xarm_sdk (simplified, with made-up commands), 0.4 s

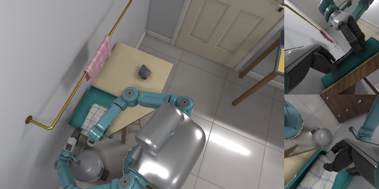R 426 118 849, 29 -53 -80, -3 83 -56, 43, tips 15 20 125, 21 72 125, 4 84 126. L 522 156 850, 25 -88 -40, -11 39 -91, 13, tips 15 -33 125, 21 -62 125, 4 -61 126. Base. Camera 120 273 2213, 16 -38 -91, -81 -57 10
right.set_servo_cartesian([425.7, 117.9, 848.8, -145.0, 13.2, -169.1])
right.set_gripper_position(383)
right.move_thumb(15.5, 19.8, 124.5)
right.move_index(20.9, 71.8, 125.2)
right.move_middle(4.0, 84.3, 125.7)
left.set_servo_cartesian([522.5, 156.5, 850.3, -113.8, -0.2, -164.4])
left.set_gripper_position(117)
left.move_thumb(15.5, -33.2, 124.9)
left.move_index(21.3, -62.1, 125.5)
left.move_middle(4.3, -60.6, 125.7)
base.move(0.0, 0.0, 0.0)

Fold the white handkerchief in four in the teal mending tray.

right.set_servo_cartesian([425.3, 123.5, 853.7, -145.0, 13.2, -169.1])
right.set_gripper_position(305)
right.move_thumb(15.5, 26.0, 124.5)
right.move_index(20.9, 65.3, 125.2)
right.move_middle(4.0, 83.7, 125.6)
left.set_servo_cartesian([521.6, 159.1, 851.9, -113.8, -0.2, -164.4])
left.set_gripper_position(0)
left.move_thumb(15.6, -42.2, 124.9)
left.move_index(21.4, -53.7, 125.5)
left.move_middle(4.3, -51.0, 125.8)
base.move(-0.1, -0.1, 0.0)
